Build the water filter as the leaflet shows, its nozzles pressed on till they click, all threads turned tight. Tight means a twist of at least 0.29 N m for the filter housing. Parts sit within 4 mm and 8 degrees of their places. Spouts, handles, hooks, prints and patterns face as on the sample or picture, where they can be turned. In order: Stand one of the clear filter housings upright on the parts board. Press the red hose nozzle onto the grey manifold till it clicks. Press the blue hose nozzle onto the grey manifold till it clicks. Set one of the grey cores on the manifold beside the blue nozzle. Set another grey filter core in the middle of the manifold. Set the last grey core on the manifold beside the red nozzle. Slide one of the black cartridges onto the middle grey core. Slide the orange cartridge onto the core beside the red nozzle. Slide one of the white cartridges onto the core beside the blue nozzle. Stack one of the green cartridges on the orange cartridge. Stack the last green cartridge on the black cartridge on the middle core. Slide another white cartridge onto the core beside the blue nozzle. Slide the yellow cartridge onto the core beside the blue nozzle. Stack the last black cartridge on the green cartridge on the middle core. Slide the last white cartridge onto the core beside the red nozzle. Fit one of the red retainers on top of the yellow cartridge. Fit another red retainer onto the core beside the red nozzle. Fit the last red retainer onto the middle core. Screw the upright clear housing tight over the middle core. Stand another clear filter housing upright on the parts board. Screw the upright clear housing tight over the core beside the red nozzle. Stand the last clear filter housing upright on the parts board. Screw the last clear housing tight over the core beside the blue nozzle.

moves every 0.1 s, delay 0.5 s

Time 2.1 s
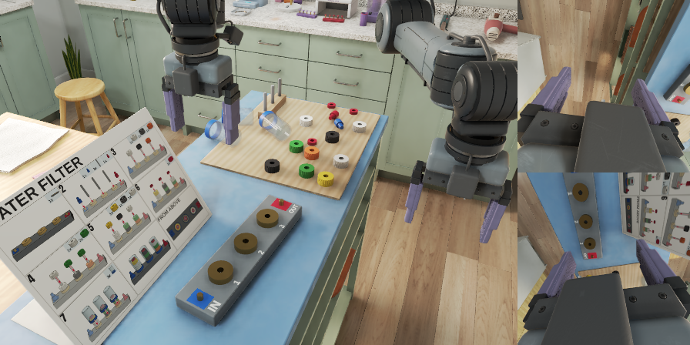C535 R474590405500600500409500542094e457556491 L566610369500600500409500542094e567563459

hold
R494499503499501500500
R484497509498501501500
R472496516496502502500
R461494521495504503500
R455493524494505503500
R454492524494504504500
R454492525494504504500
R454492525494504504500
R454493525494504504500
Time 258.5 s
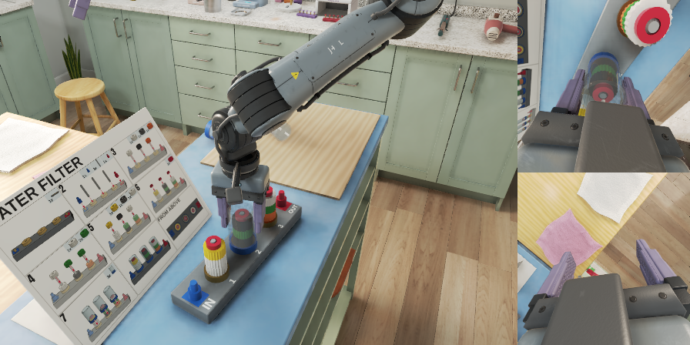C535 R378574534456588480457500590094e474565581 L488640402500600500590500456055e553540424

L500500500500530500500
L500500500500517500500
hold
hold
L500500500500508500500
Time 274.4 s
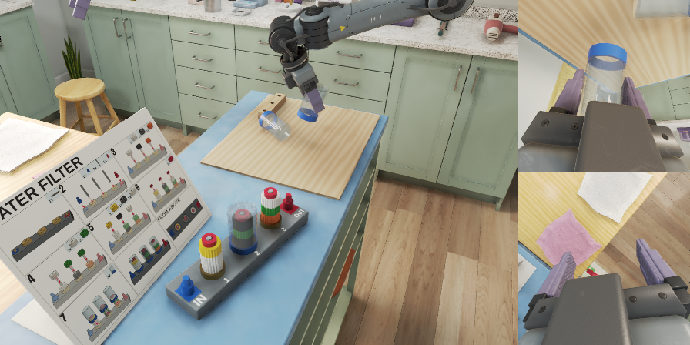C535 R378574534456588480457500590094e474565581 L536631511546587516468500595058e596554496

L500511501502496496500
L500505500
L501501499500500500500
L500500499
hold
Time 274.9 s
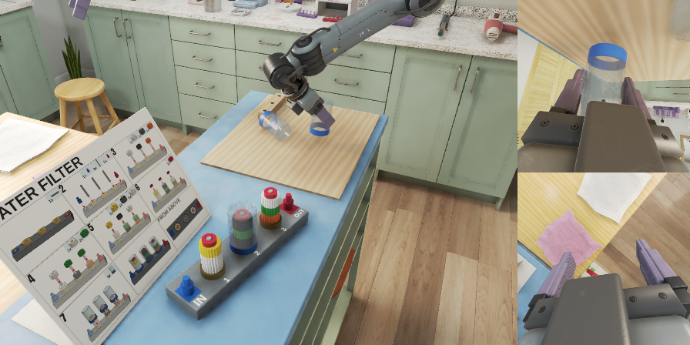C535 R378574534456588480457500590094e474565581 L541642513559574532453500588058e588556506

hold
L500507500
L500513500
L499512500
L499508500
L500504500
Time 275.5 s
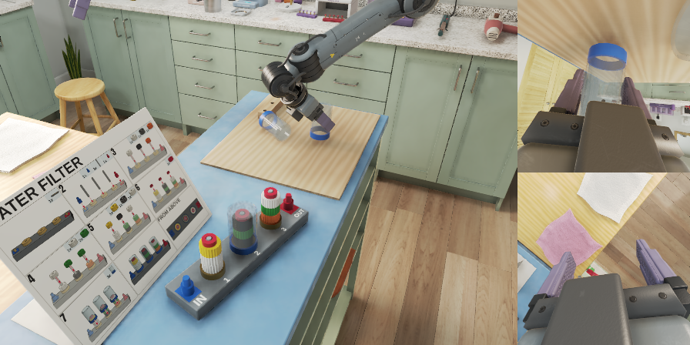C535 R378574534456588480457500590094e474565581 L541644513560573534451500587058e584557507

L500503500500500500500
hold
hold
L500502500
L500501500500500500517
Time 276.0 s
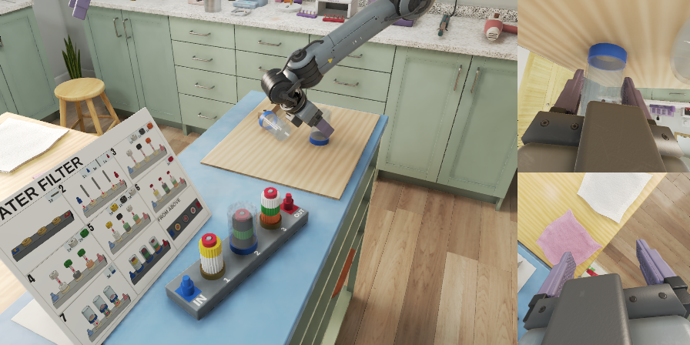C535 R378574534456588480457500590094e474565581 L541648513560572534451500587058e582558506

hold
hold
hold
hold
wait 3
L500500501498498503500
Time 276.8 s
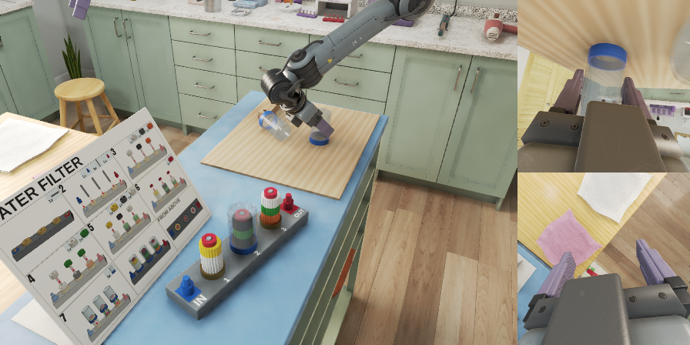C535 R378574534456588480457500590094e474565581 L541649513560572534451500587074e581558506

L499499501496497507500
L500499500494496510500
L499499499492494512500
L499498500491493514500
L498498500490493514500
L498498499490493513500
L498498498490493513500
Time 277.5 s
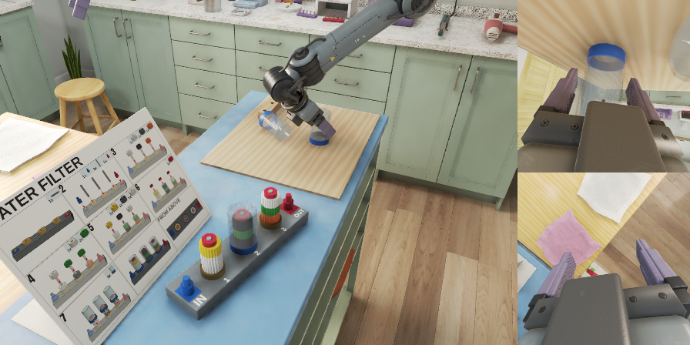C535 R378574534456588480457500590094e474565581 L540648513554578533448500586075e587556507

L498497499489493513500
L498497499489493513500e524491470
L498497498489494513500
L498497498489494512500
L499497499491494509500
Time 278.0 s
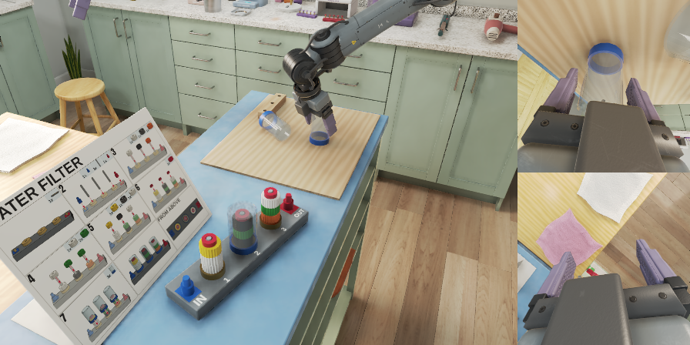C535 R378574534456588480457500590094e474565581 L540647512532592524439501579075e599550506

L500498499494496507500
L500499499496498504500
hold
hold
hold
